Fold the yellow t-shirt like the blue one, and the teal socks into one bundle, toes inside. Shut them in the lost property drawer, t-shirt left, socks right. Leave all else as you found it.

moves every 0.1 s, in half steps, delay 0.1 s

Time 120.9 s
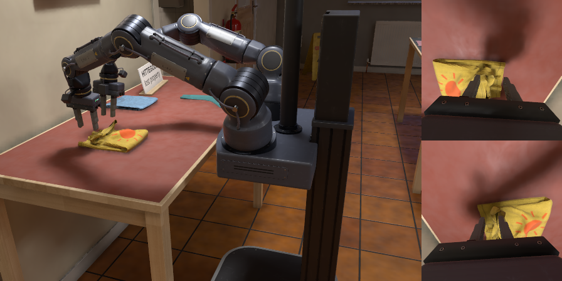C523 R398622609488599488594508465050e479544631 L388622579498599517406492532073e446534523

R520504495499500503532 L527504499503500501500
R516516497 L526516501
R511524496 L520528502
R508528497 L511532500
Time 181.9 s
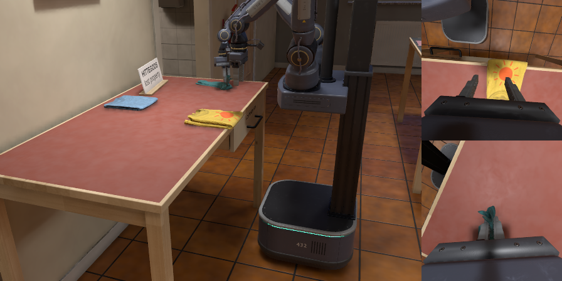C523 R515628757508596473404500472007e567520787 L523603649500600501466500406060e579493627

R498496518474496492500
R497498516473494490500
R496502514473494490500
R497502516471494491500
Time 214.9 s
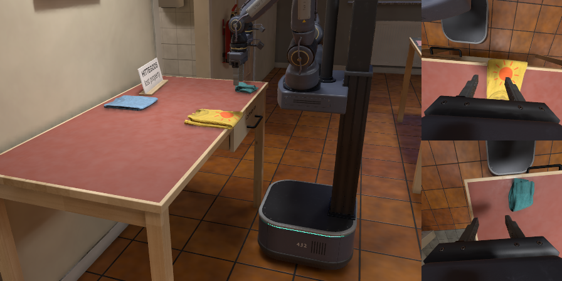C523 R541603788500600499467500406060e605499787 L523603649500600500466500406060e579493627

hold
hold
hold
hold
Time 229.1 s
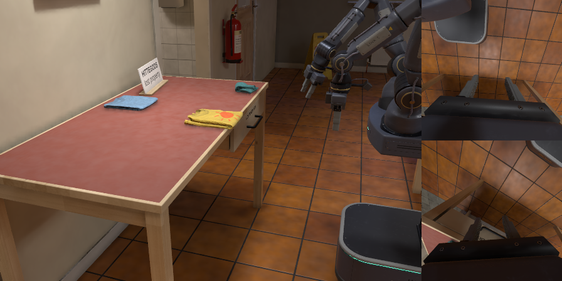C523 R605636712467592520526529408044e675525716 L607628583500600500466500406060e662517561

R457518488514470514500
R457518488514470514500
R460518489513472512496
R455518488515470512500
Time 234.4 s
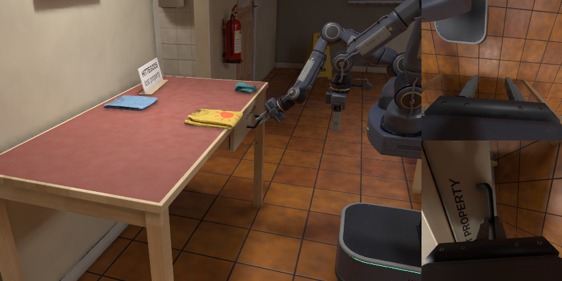C523 R551667709427563526560577479012e633564710 L607628583500600500466500406060e662517561

R524500491e502490493
R526500491e503492497
R529500492e504492501
R533500490e505492502
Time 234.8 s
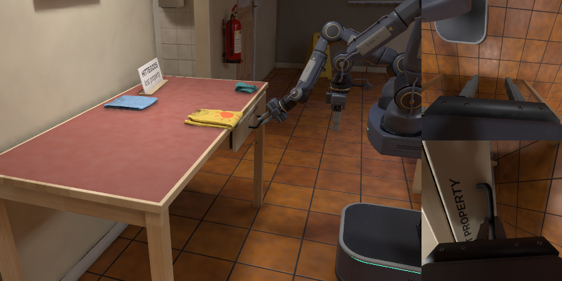C523 R554667708427563526560577479012e633562710 L607628583500600500466500406060e662518561

R535498490e505492502
R535498490e505492502
R524498491e503494501
Re502496499
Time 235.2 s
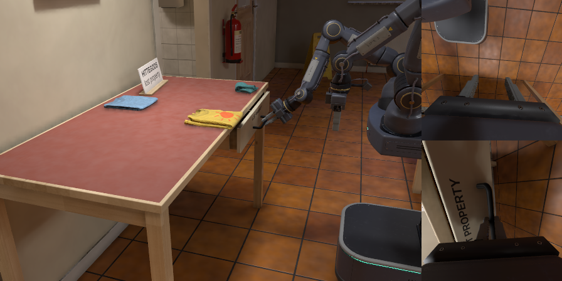C523 R559667706427563526560577479012e634561711 L607628583500600500466500406060e662518561

hold
R510498499
R512498498
R523500494499502496500
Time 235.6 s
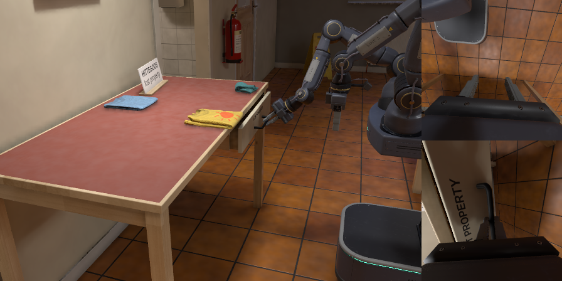C523 R560667706427563526560577479012e634561711 L607628583500600500466500406060e662518561

R536500489
R548500485
R552500484499500496500
R555500482498500494500
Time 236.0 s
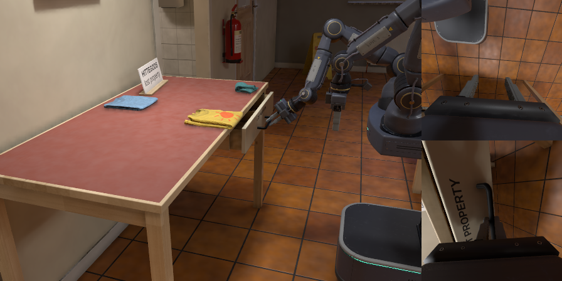C523 R565667704428564526560577479012e635560711 L607628583500600500466500406060e662518561

R559500481
R563500480498500494500
R565500479
R565500479498500494500
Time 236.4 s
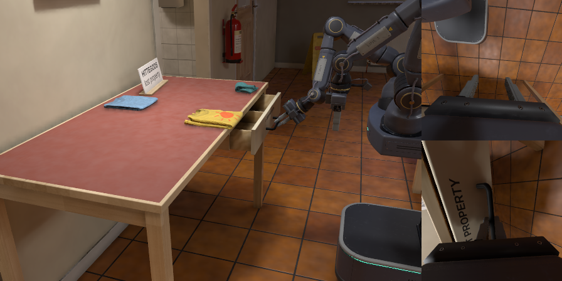C523 R576667700429566525562575478012e637557712 L607628583500600500466500406060e662518561

R565500479
R563500480498500494500
R561500480498500494500
R557500482498500494500e501492491
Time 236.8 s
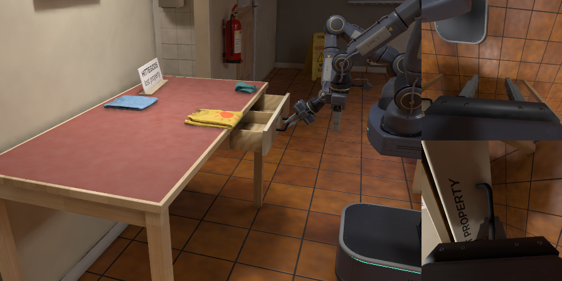C523 R588667696430567525563574478012e637556712 L607628583500600500466500406060e662518561

R557500482e499492490
R550500484498500494500
R544500486
R531500491
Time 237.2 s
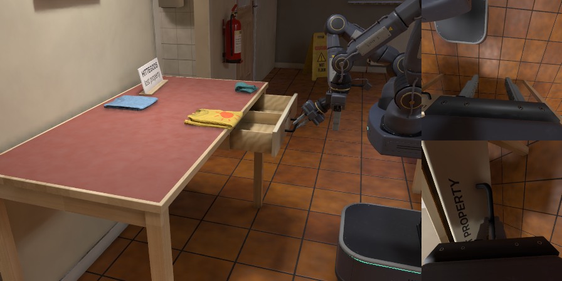C523 R596667693431568525565573477012e637556710 L607628583500600500466500406060e662518561

hold
hold
R520500495499500496500
R529500492498500494500
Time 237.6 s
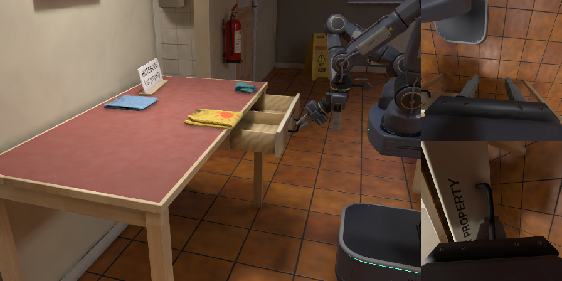C523 R597667693431569525565573477012e637556710 L607628583500600500466500406060e662518561

R535500490
R533500490498500494500
R525500493
hold
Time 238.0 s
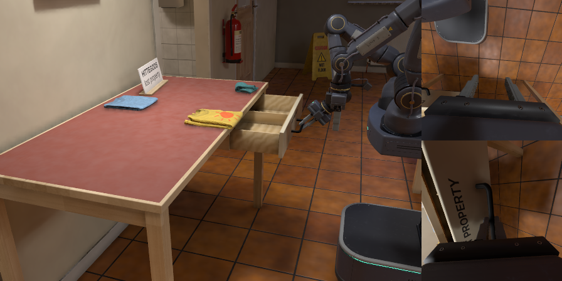C523 R602667691433570524566571477012e637556709 L607628583500600500466500406060e662518561

hold
hold
R520500495499500496500
R529502492498500494500
R535502490
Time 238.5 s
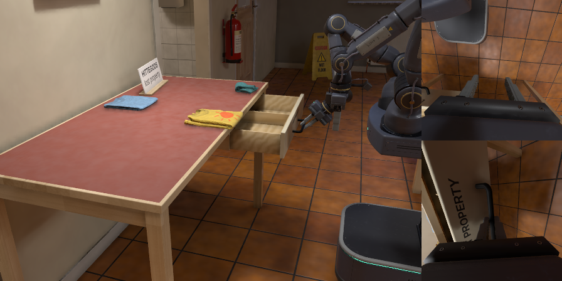C523 R603667690433570524566571477012e637556709 L607628583500600500466500406060e662518561

R535502490497500492500
R527502492
hold
hold
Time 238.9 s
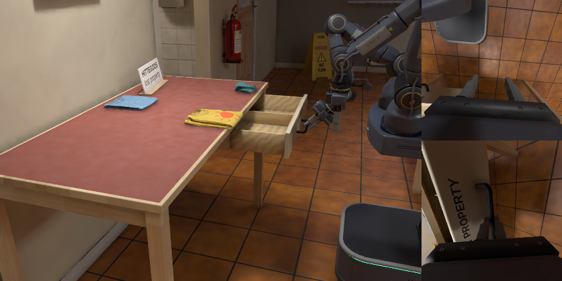C523 R607667689434572524568570476012e637555709 L607628583500600500466500406060e662518561

hold
R521502494
R531502491498500494500
R535502490497500492500
R533502490
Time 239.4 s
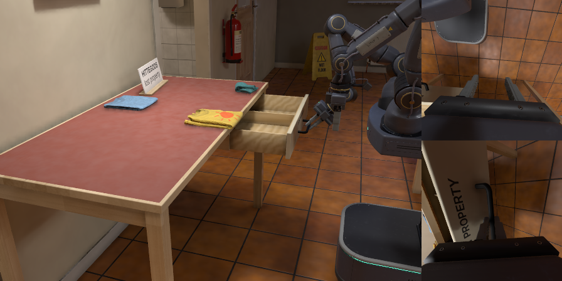C523 R609667688435572523568569476012e637555708 L607628583500600500466500406060e662518561

R525502493
R518502496
hold
hold
R521502494498500494500
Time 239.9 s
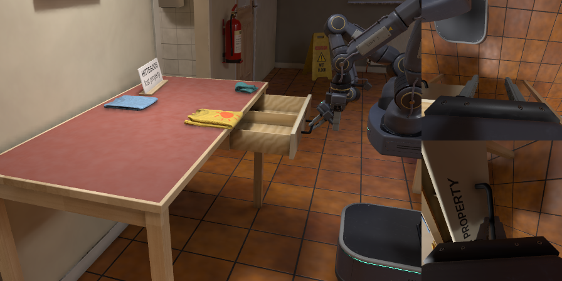C523 R611667687436573523569568476012e636556708 L607628583500600500466500406060e662518561

R531502491497500492500
R535502490
R533502490498500494500
R525502493
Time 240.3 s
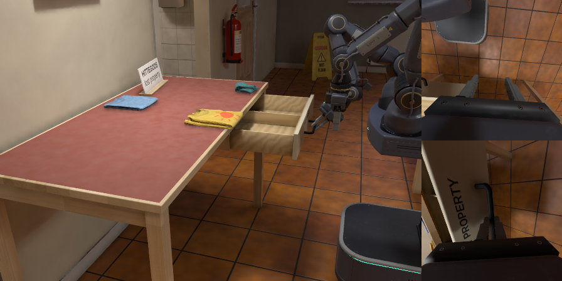C523 R616667686437575523570567475012e636556707 L607628583500600500466500406060e662518561

hold
hold
R521502494496500495500
R531502491495500493500
R536502489497500492500
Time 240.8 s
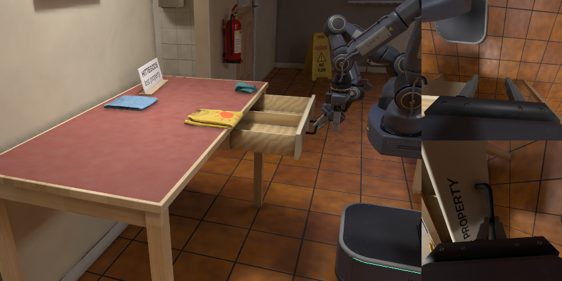C523 R617667685438575522571566475012e636556707 L607628583500600500466500406060e662518561

R533502490497500492500
R525502493
Re500496494
hold
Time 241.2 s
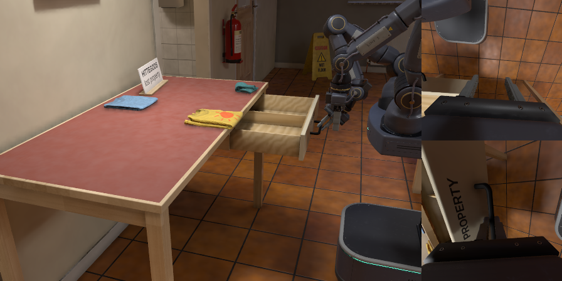C523 R621667684439577522572564475012e635556706 L607628583500600500466500406060e662518561

hold
R521502494
R531502491498500494500
R535502490497500492500
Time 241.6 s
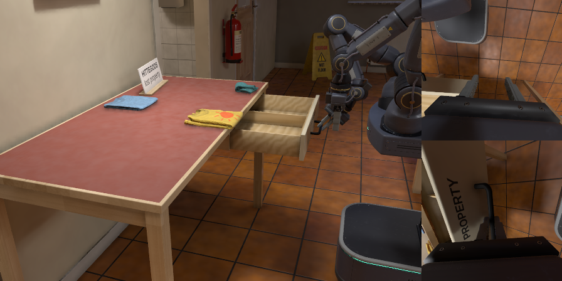C523 R623667683440577521573564475012e635556705 L607628583500600500466500406060e662517561

R533502490
R525502493
hold
hold
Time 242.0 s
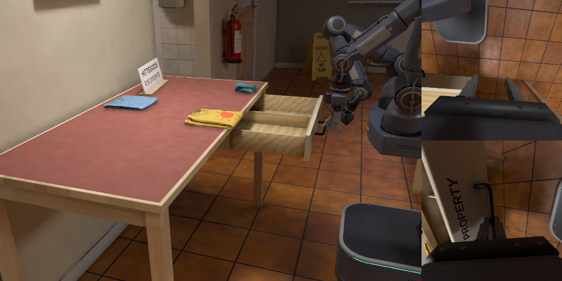C523 R626667682441578521573563474012e634557704 L607628583500600500466500406060e662517561

R508502499 L494498502499506504500
R506504500498500494522 L486498503498512507500
L482498504497516510500
R508502499 L480498503497520510500
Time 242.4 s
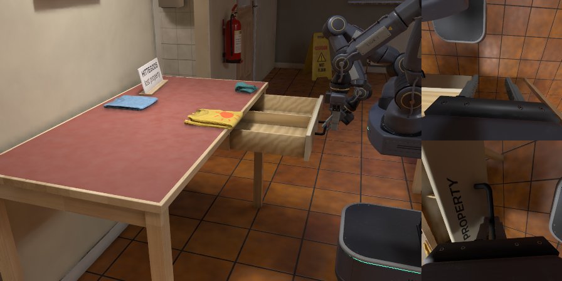C523 R626667682441578521574562474012e634556704 L605628583497600500461498408060e661517561

R518492496 L480498503496520512500
R521476493499500496500 L476496504497522514500
R521466493498500494500 L476496504497522514500
R517462494498500494500 L474496505497524514500
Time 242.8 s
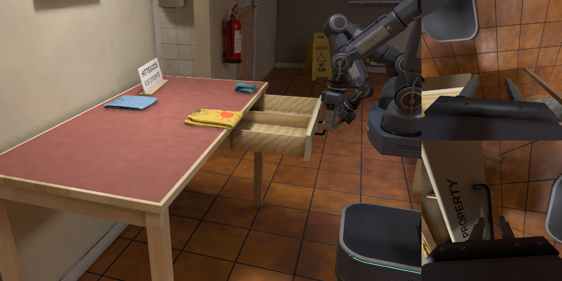C523 R629665681443580520575560474034e638551704 L600628584488599498448492415060e661517561

R511456494498502494500 L472496506497526514500
R506450494497500492500 L470496506497526514500
R502444495497500491500 L470496506495526515500
R502440495497500491500 L469496507495528517500
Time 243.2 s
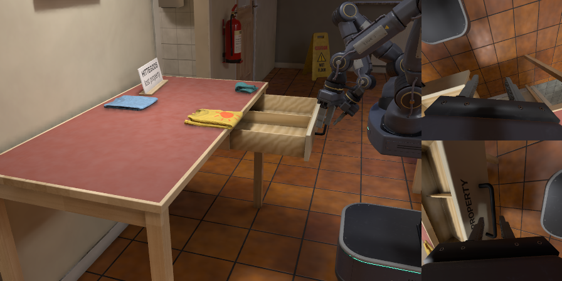C523 R631655680448583519578556472034e651537706 L593627585478598499434484426060e659517562

R502438495497500492500 L469496507495528517500
R501438491495500493507 L469496507495528517500
R493436487 L469494507495528517500
R483434483496498499513 L469494507496530518500
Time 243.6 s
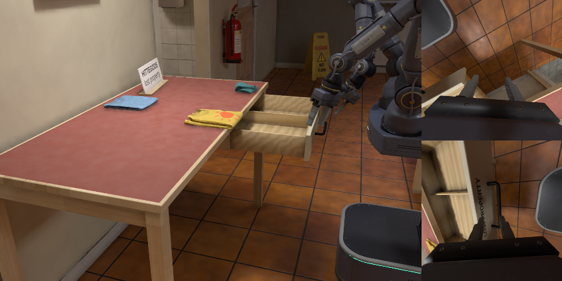C523 R631642679452586517581550471034e671523707 L586627587467594501423474442060e658517563

R471434478 L467496508496530518500
R463442475496498501517 L469496507495530517500
R458456472497498503500 L467494508495530517500
R456474473498498507500 L469494507496530518500
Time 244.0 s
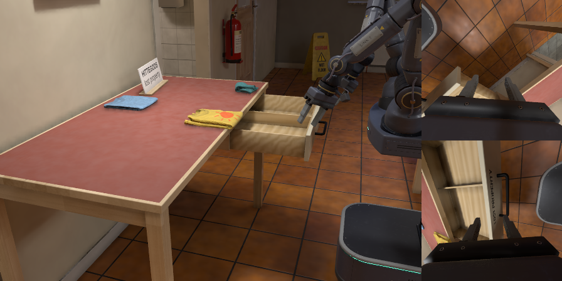C523 R624629674452586514581550471051e681520708 L579626588456590507416462462060e656518563

R453484474501498508500 L469496509496528518500
R451488475501496510503 L469496509495528517500
R448488474500496513500 L469494509495528517500
R446490475500498513500 L471494508497528516500
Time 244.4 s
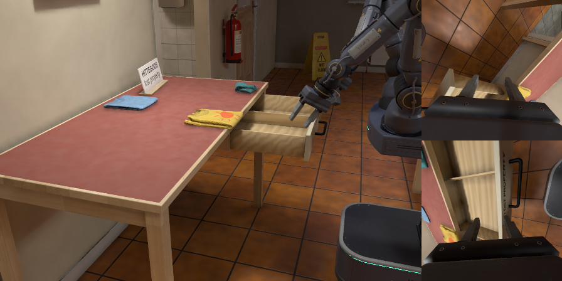C523 R612626667445583513578556473054e675521705 L571625590447583515416449484060e652518563

R444490475500498513500 L473494508497528514500
R443492476500498513503 L475494507495526515500
R443492476500498511500 L476494509495526515500
R443494476500498511500 L476496509497524514500
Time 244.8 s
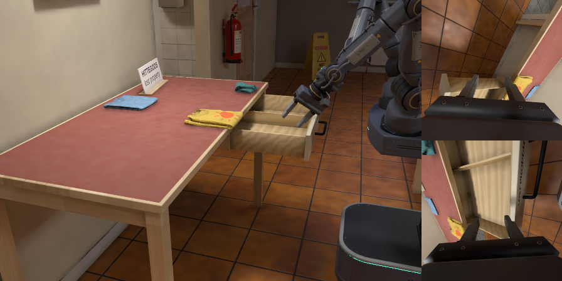C523 R601624663439578512574562474057e667524701 L566624592443579522419441499060e649521559

R443494476500496511500 L477496506497522514500
R443494476500496511500 L480496509497522514500
R446494479501498508500 L480494509498522511500
R448496480501498508503 L481496507498520511500
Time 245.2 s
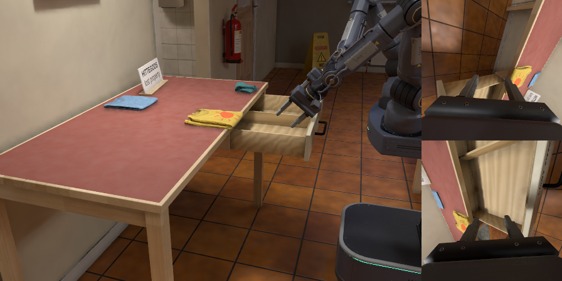C523 R588623657433574511570567475057e660527698 L561624593440574530426434514060e646526550

R453496483501498508500 L485496505498518511500
R460496484499498509500 L487496507497516510500
R476498492 L493496505
hold
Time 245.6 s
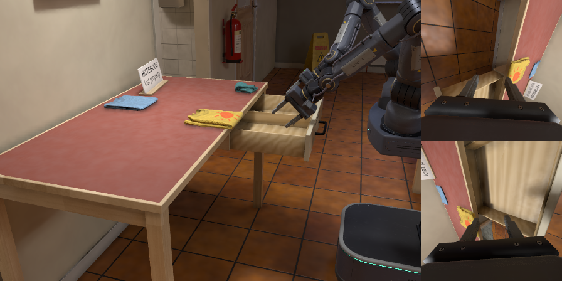C523 R579623654429570510567571476060e655530695 L557623594439570536433430524060e644530544

R503498501
hold
L502498499
hold
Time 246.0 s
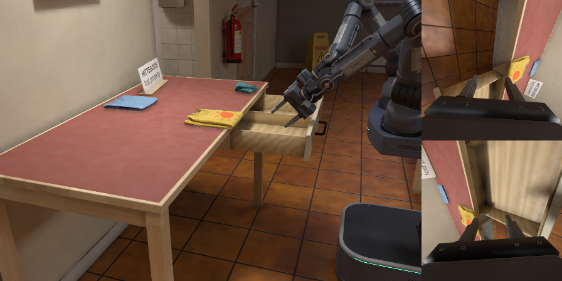C523 R578623654429570510567571476060e655530695 L557623594439570537433430524060e644530544

hold
hold
R488502491501500502503 L493502511501500502503
R472506480501500504505 L485506522501502504505
R458510472502500506500 L475510532504502505500
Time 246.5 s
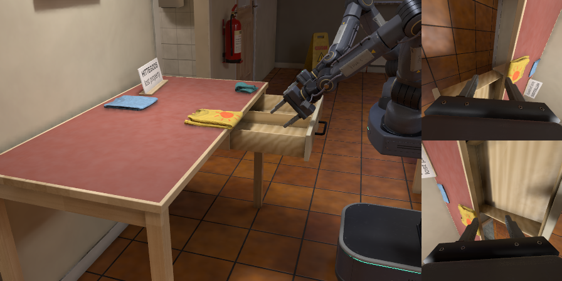C523 R574624651428569511565572477063e652532693 L554624597438569538434428524063e641530546

R456510471502500506508 L472512534505500507508
R454510472500498506500 L470510536503500508500
R449510471501498508503 L467510537503502508503
R444512475501498508500 L464512536503502508500
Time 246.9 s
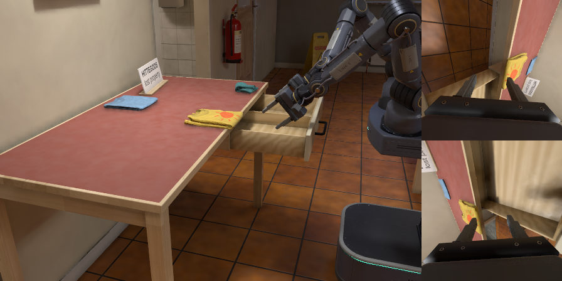C523 R565626646425566511563575478071e645538687 L548627604436565540438425522071e632532551

R443514476501498508504 L460514536503500508504e450524520
R441514483501498508500 L456514537503500508500e451528518
R440514487501500510503 L455514535505502509504e451530518
R438512492501500510500 L452512532505502509500e452532515
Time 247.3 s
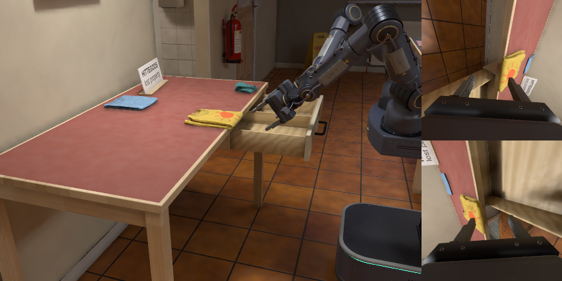C523 R550630641421560511558579479078e638546682 L537631612432560543443421521079e622538555

R442512497501498508500 L453512529503500508500e455534512
R443512506503498508500 L454512525502500506500e458534513
R445514511502498506500 L453512523
R445514513 L452512521501500504500
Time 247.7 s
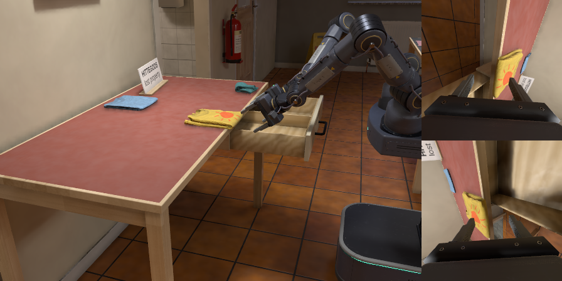C523 R537633642419557511555582481078e633554679 L527634617430557543445419520079e613544558

R450512516499500503503 L456512520501500502500
R453512517 L459510517
R458512519 L460508514
R462510518 L464508513
